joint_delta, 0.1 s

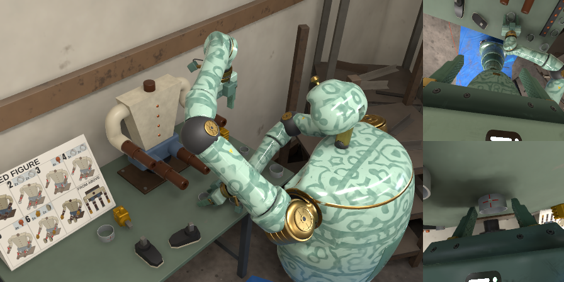R joints 75 12 -115 91 37 -76 124, 516 -5 21, 71 12 -69, -18 98 -1, 68. L joints 139 21 -96 83 -97 131 -162, 403 83 512, 0 0 -100, 0 -100 0, 110. Torso joints 391. Base. Camera -271 968 1268, 49 -62 -61, -77 -63 2

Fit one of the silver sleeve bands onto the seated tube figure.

R500500500498500502499480
